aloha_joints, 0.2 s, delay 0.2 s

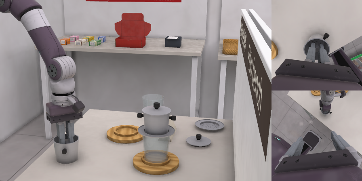R joints 2 -18 11 140 36 37 105, 310 -120 329, 27 34 -90, 73 -69 -5, 94. L joints -25 61 10 71 0 38 154, 508 -23 58, 1 0 -100, -78 -62 0, 16. Torso joints 792. Base. Camera 902 -1002 521, -18 94 -28, 98 18 0
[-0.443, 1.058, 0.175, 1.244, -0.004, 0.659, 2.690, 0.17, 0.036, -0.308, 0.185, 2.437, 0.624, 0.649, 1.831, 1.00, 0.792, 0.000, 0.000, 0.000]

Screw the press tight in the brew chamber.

[-0.446, 1.063, 0.189, 1.235, -0.015, 0.645, 1.928, 0.00, 0.037, -0.305, 0.185, 2.434, 0.623, 0.650, 1.831, 1.00, 0.791, 0.000, 0.000, 0.000]
